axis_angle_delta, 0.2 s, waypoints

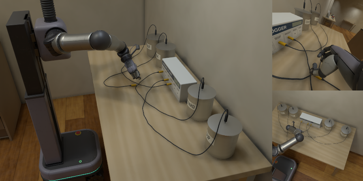R 486 -224 65, 48 -6 -87, -12 -99 0, 13, tips 14 21 90, 14 58 91, 6 37 62, -9 34 55. Base. Camera 185 -1408 795, 19 81 -56, 97 -24 -2

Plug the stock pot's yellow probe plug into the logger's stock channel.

position: -5.2 1.6 -1.5; rotation: 0.40 0.89 -0.22 0.5; gripper: 1.4; thumb: 0.0 -0.1 0.0; index: 0.0 0.1 0.0; middle: 0.0 0.0 0.0; ring: 0.0 0.0 -0.1
base: 0.0 0.0 0.0
